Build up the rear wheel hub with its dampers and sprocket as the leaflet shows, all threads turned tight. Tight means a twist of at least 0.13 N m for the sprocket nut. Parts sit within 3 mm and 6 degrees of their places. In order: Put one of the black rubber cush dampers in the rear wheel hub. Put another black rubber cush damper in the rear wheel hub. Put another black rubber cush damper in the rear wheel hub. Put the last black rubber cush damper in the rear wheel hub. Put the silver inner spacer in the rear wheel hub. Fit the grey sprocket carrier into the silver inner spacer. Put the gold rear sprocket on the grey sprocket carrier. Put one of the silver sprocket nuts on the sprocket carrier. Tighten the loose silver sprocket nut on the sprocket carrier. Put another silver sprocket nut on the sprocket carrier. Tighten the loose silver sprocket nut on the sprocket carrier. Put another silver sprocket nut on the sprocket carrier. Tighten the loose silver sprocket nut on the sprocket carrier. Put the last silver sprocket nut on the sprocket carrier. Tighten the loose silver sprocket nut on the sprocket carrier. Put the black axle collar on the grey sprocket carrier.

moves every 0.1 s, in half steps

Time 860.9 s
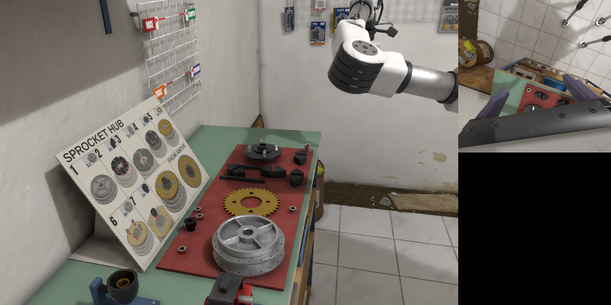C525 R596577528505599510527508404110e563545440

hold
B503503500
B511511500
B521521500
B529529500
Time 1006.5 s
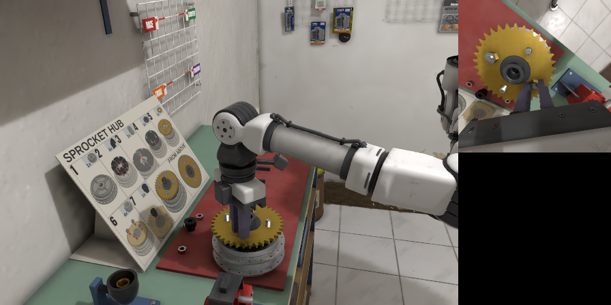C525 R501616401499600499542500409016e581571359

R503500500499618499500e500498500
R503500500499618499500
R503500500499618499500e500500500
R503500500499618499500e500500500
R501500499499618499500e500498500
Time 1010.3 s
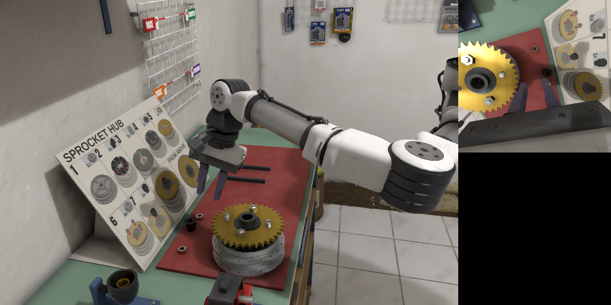C525 R482611430474597498407476529030e564571372

R467558571521420481500
R475568562513428468500
R482568549507442469500
R487562537502458474500e460518564
R492548520501474484500
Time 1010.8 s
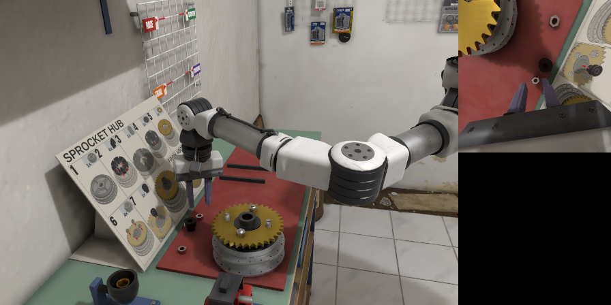C525 R476627445497600499405497470030e549578390

R495532512500486494500
R499516504500494500500
R500504503500498500500
R500500500
hold
hold
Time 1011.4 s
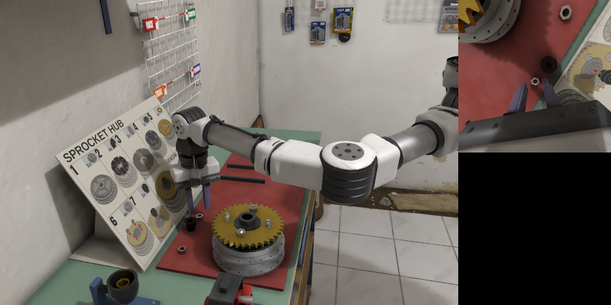C525 R475631446500600500407500464030e548580393

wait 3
R500512500
R497524500500498503500
R497530500
R500524500
R500514500
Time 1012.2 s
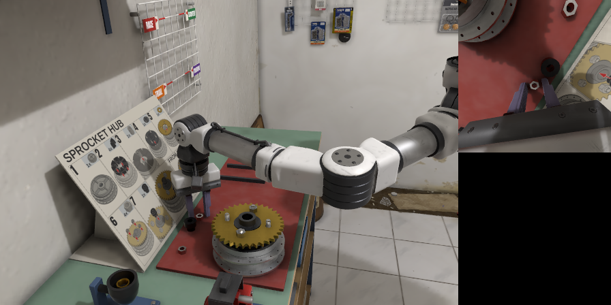C525 R475636446499600499407499463030e548583393

R500504500
hold
R500500500500500500477
R500500500
hold
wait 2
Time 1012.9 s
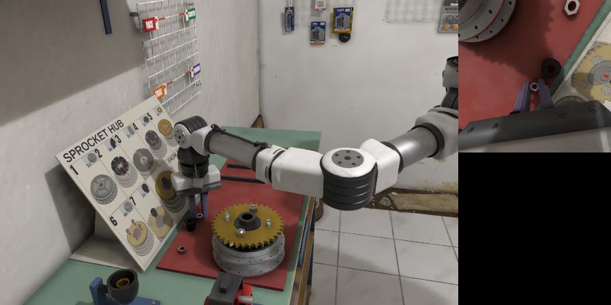C525 R475637446499600499407499463017e549583393

hold
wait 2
R500486500
R501472499500496500500
R503458494502476504500
R504452490502454507500e512480478
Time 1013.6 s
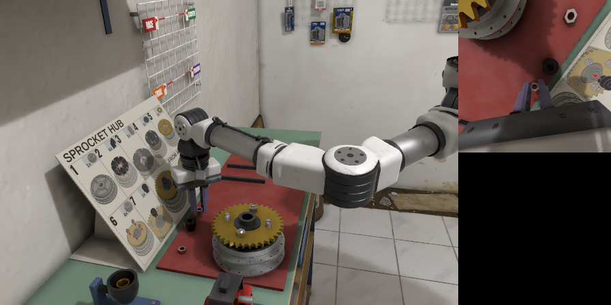C525 R475631446497600500412497453016e549582392

R505450486503432511500e515480473
R505454486506418514500e517484470
R506460481509410514500
R508462480512410511500
R511466477512410508500
